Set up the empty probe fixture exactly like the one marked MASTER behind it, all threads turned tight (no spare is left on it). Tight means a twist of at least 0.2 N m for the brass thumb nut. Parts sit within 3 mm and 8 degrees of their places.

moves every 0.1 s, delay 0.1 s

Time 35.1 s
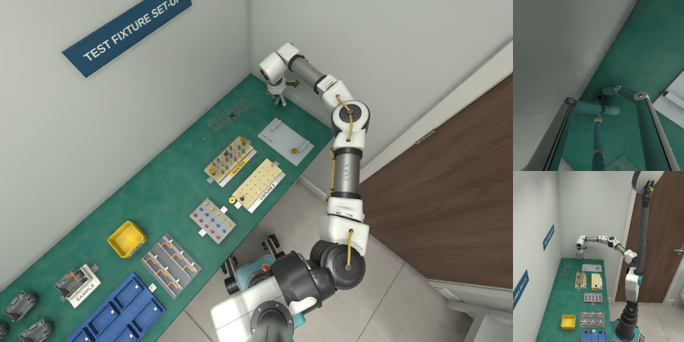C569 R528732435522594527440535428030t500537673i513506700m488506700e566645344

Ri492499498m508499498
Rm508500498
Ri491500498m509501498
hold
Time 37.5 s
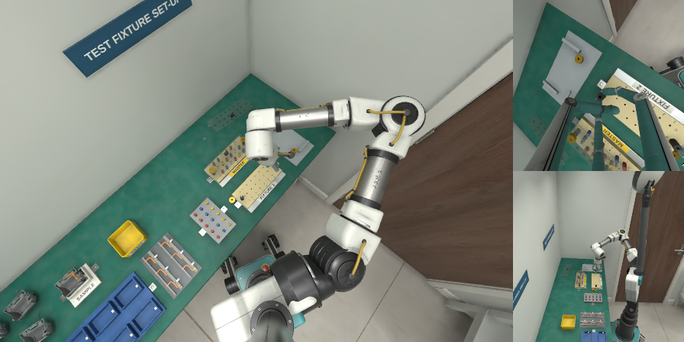C569 R516716347521594528442535426030t500537673i512507701m489507700e586627334

Re501500499
hold
hold
R499499499500500498500
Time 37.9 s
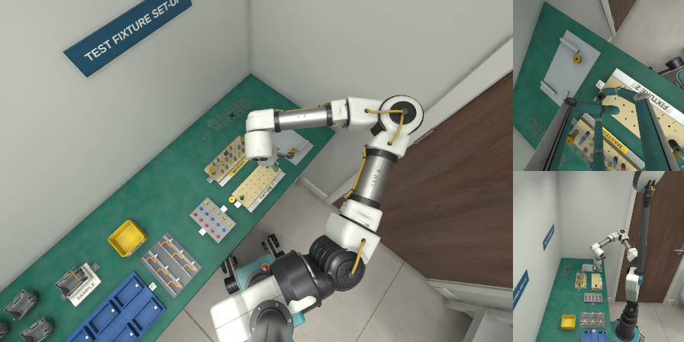C569 R516717348521594528442535426030t500537673i512507701m489507700e586627335

R498500499501500496500
R498503499
R498507499
R500514499
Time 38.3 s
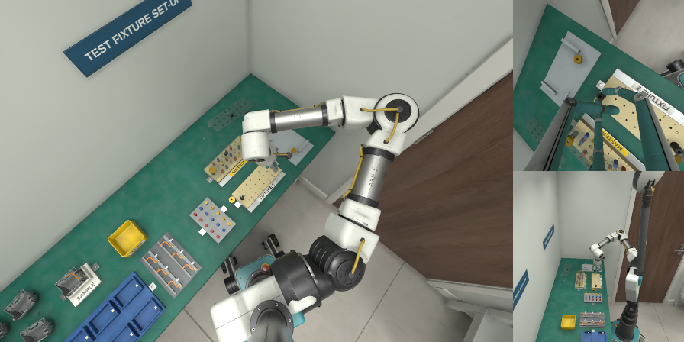C569 R515718348524593528444537426030t500537673i512507701m489507700e583626336

R500521499
R500524499
R499522499
R499514498
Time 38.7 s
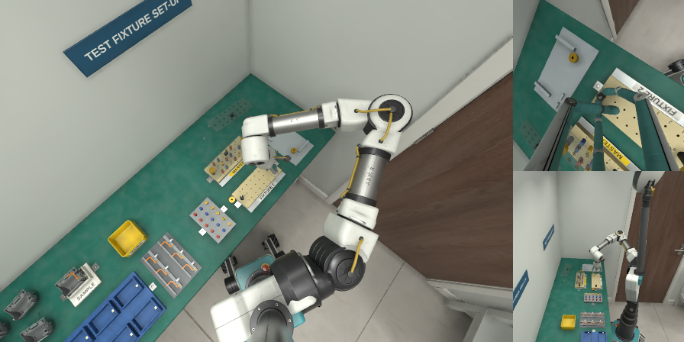C569 R516725348525593528444537426030t500537673i512507701m489507700e581630338

hold
hold
hold
R500500499i503502500m497502500
Ri503501499m497501499
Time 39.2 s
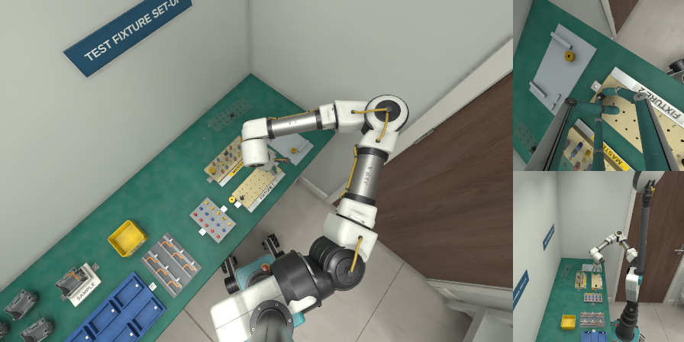C569 R515727348524593528444537426031t500537673i513508701m488507700e581631338

Ri503501499m497502499
Ri504502500m496502500
Ri504503500m496503500
Ri503502500m496502500
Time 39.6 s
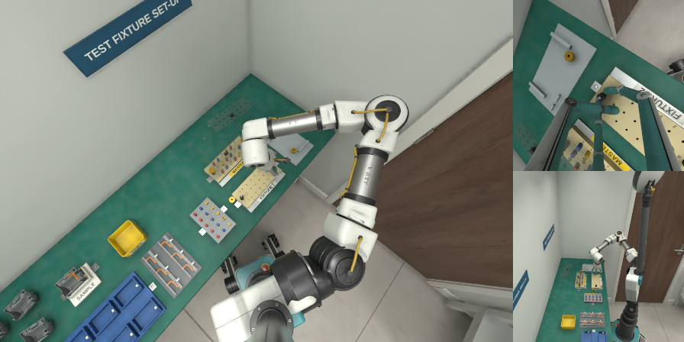C569 R516727348524593528444537426038t500537673i517510700m483509700e581631338

hold
Rm499501500
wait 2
R495487493499499500500
R489476484498498501500e498488497
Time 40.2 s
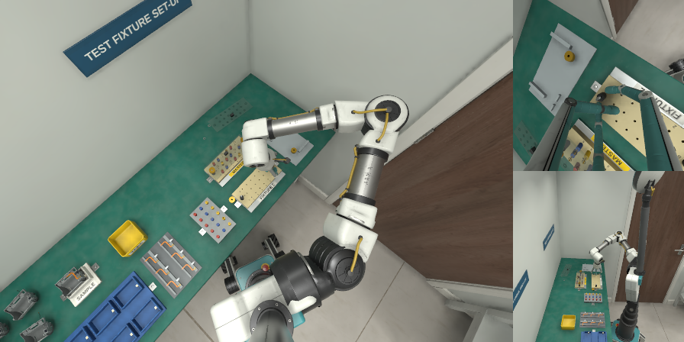C569 R515727348524593528444537426041t500537673i519511700m481511700e581631338

R475472466496495502500e484482500
R464476449493493502500
R455483437491491503500
R451488433490490504500
